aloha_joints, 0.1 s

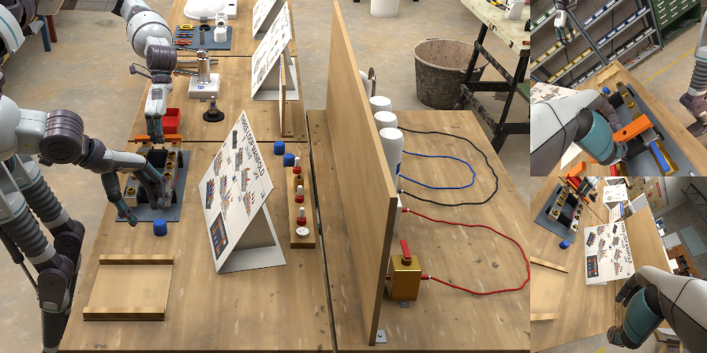R joints 65 110 -64 119 109 -33 -63, 489 -589 335, 37 -30 -88, 58 82 -4, 52, tips 21 22 153, 30 94 155, 6 94 155. L joints 68 60 -82 129 78 -49 -27, 417 93 121, 2 0 -100, 0 100 0, 18, tips 22 -38 153, 29 -77 154, 6 -77 154. Torso joints 544. Base. Camera 731 -1712 1185, 2 83 -56, 100 -2 1
[1.189, 1.046, -1.433, 2.255, 1.357, -0.858, -0.474, 0.15, 0.022, -0.038, 0.153, 0.029, -0.077, 0.154, 0.006, -0.077, 0.154, 1.129, 1.926, -1.117, 2.076, 1.909, -0.572, -1.092, 0.44, 0.021, 0.022, 0.153, 0.030, 0.094, 0.155, 0.006, 0.094, 0.155, 0.544, 0.000, 0.000, 0.000]

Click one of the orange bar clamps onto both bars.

[1.175, 1.039, -1.439, 2.250, 1.351, -0.852, -0.472, 0.03, 0.024, -0.059, 0.146, 0.029, -0.063, 0.149, 0.007, -0.069, 0.151, 1.129, 1.926, -1.118, 2.076, 1.910, -0.571, -1.093, 0.44, 0.021, 0.022, 0.153, 0.030, 0.094, 0.154, 0.006, 0.094, 0.154, 0.544, 0.000, 0.000, 0.000]
